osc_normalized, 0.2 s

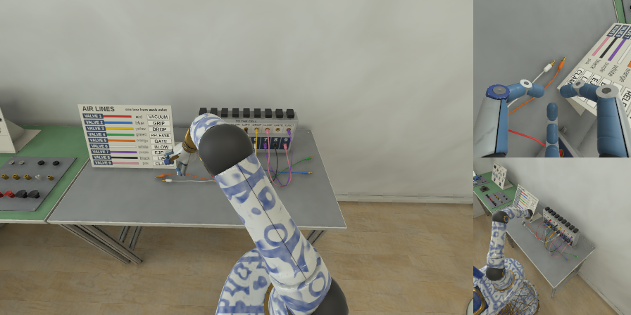R 538 405 968, 9 54 -84, 91 29 29, 27, tips 0 -22 133, 19 11 132, -19 11 133. Base. Head 0 48. Camera 19 151 1595, 67 0 -74, 0 -100 0

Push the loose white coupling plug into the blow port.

[-0.027, 0.052, -0.198, -0.008, 0.032, 0.108, 0.61, 0.000, 0.000, 0.000, 0.000, 0.000, 0.000, 0.000, 0.000, 0.000, 0.000, 0.000, 0.000, 0.000, 0.000]
